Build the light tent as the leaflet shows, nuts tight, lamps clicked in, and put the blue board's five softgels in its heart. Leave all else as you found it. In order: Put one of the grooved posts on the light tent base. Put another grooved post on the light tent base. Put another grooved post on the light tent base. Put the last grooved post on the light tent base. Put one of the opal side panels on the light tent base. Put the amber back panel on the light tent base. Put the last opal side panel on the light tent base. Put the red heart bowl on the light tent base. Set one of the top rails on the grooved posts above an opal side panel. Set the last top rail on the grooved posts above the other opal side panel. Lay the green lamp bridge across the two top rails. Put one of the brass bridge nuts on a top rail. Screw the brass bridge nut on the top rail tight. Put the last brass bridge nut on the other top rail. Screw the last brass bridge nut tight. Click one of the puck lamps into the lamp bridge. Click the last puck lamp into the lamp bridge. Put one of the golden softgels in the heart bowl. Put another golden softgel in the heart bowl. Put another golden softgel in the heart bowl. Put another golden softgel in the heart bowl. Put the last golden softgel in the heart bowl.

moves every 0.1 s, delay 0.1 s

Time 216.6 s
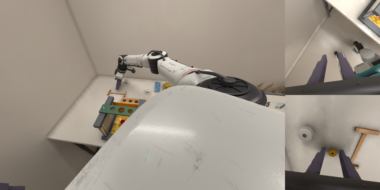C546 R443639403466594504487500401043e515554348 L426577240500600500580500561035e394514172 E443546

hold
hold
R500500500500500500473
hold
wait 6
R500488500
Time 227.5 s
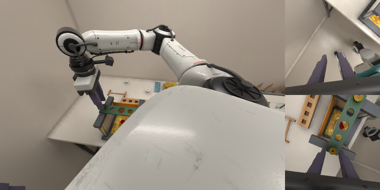C546 R449590317500600500514500401040e516532350 L426577240500600500580500561035e394514172 E443546

R500510500500491500500
R500512500500489500500
R500512500500489500500
R500507500500493500500
hold
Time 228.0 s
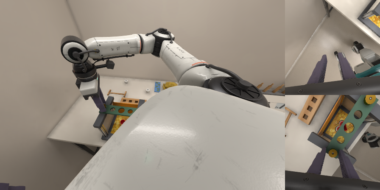C546 R449596317500600500531500405040e516535350 L426577240500600500580500561035e394514172 E443546

hold
R500500500500500500460
hold
hold
hold
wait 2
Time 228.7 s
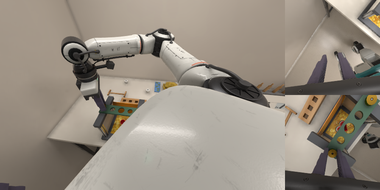C546 R449596317500600500531500405025e516535350 L426577240500600500580500561035e394514172 E443546

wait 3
R500501500
hold
hold
R500501500500524500500
R500501500500547500500
R500501501500554500500e501497500
R500501501500555500500
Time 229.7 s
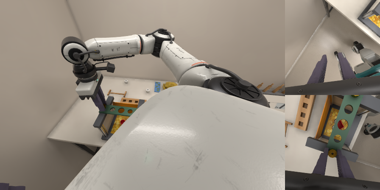C546 R449596317500600500486500401025e516534350 L426577240500600500580500561035e394514172 E443546

R500501501500556500500
R500501500500556500500
R500501500500555500500e501496500
R500501500500555500500
R500501500500556500500
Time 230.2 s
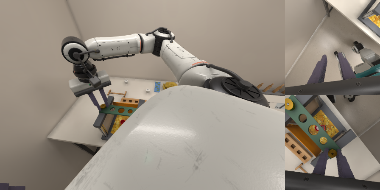C546 R449596317500600500407500464025e516533350 L426577240500600500580500561035e394514173 E443546

R500501501500556500500
R500501501500555500500
R500501500500555500500
R500501500500555500500e501497500
R500501500500555500500
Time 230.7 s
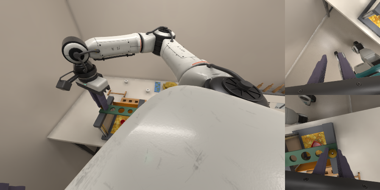C546 R449596317500600499423500564025e516533350 L426577240500600500580500561035e394514172 E443546

R500501501500556500500
R500501501500556500500
R500501500500555500500e501497500
R500501500500555500500
R500501500500555500500
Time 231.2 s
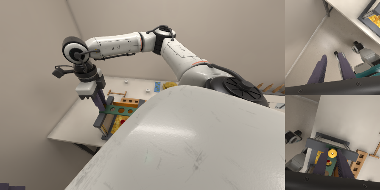C546 R449596317500600500518500598025e517531350 L426577240500600500580500561035e394514173 E443546

R500501500500555500500
R500501500500556500500e501495500
R500501501500556500500
R500501501500555500500
R500500500500555500500
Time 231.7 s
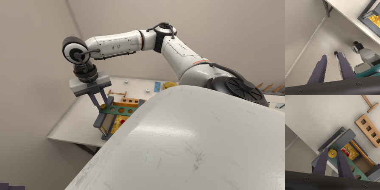C546 R449596317499600500595500532025e517530350 L426577241500600500580500561035e394514173 E443546

R500500500500555500500
R500500500500555500500
R500500501500556500500e499495499
R500500501500552500510
R499500500500532500507
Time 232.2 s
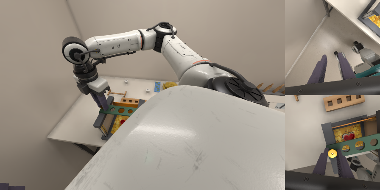C546 R449596317500600500575500434025e517529350 L426577240500600500580500561035e394514172 E443546

hold
R500500500
R500500500500500500500
hold
R500500500
hold
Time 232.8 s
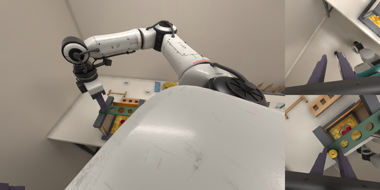C546 R449596317500600500561500421032e517529350 L426577240500600500580500561035e394514172 E443546

hold
R500500500500476500500
R500500500500453500500
R500500500500446500500
R500500500500445500500e500500500
R500500500500445500500
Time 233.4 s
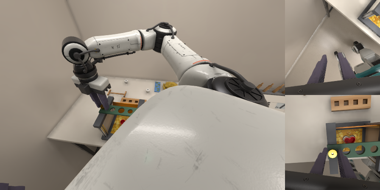C546 R449596317500600500599500486032e517530350 L426577240500600500580500561035e394514172 E443546

R500500500500445500500
R500500500500445500500
R500500500500445500500
R500500500500445500500e500500500
R500500500500445500500
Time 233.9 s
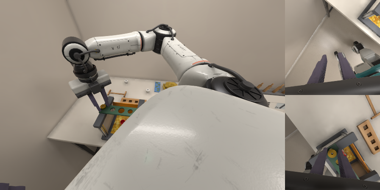C546 R449596317500600500561500579032e517531350 L426577240500600500580500561035e394514172 E443546

R500500500500444500500
R500500500500444500500
R500500500500445500500
R500500500500445500500e500501500
R500500500500445500500
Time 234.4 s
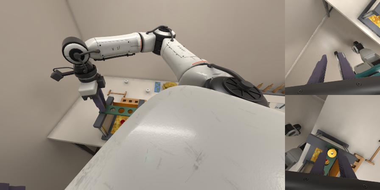C546 R449596317500600500460500592032e516533350 L426577240500600500580500561035e394514172 E443546

R500500500500445500500
R500500500500445500500
R500500500500445500500e500500500
R500500500500445500500
R500500500500445500500
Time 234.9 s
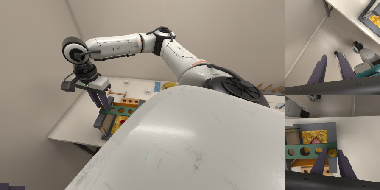C546 R449596317500600500401500510032e517534350 L426577241500600500580500561035e394515172 E443546

R501501500500445499500
R500500500500445499500e499500500
R500500500500445500500
R500500500500445500500
R500500500500445500500
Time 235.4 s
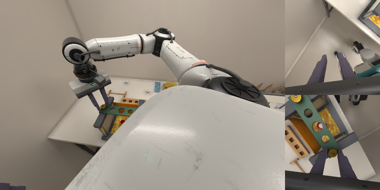C546 R449596317500600500442500419032e516535350 L426577240500600500580500561035e394515172 E443546

R500500500500449500468
R500500500500468500500
R500500500500489500500
hold
hold
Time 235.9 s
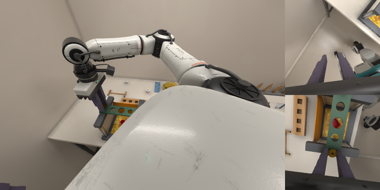C546 R449596317500600500488500401025e516536350 L426577240500600500580500561035e394515172 E443546

hold
R500500500500504500500e501495500
R500500500500523500500
R500500501500544500500
R500501501500554500500
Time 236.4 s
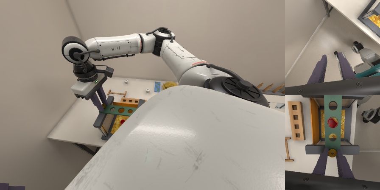C546 R449596317500600500454500411025e516534350 L426577240500600500580500561035e394514172 E443546

R500501500500555500500
R500501500500555500500
R500501500500555500500e501496500
R500501500500555500500
R500501500500555500500
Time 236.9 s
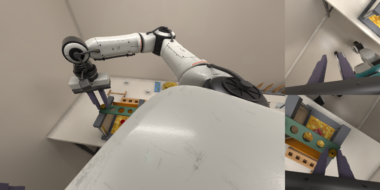C546 R449596317500600500400500496025e516533350 L426577240500600500580500561035e394514173 E443546

R500501501500555500500
R500501501500555500500
R500501500500556500500
R500501500500556500500e501495500
R500501500500555500500
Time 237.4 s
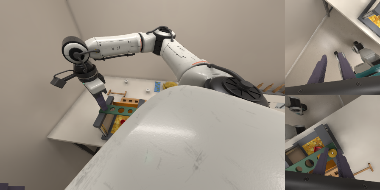C546 R449596317500600500448500585025e516532350 L426577241500600500580500561035e394514172 E443546

R500501500500555500500
R500501501500555500500
R500501501500555500500
R500501500500555500500
R500501500500555500500e501496500
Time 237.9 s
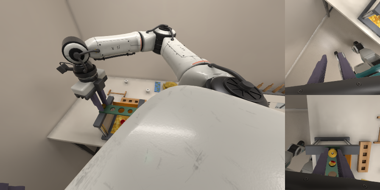C546 R449596317500600500548500588025e516532350 L426577240500600500580500561035e394514173 E443546

R500501500500556500500
R500501500500556500500
R500501500500555500500
R500501501500555500500
R500501501500555500500e501496500
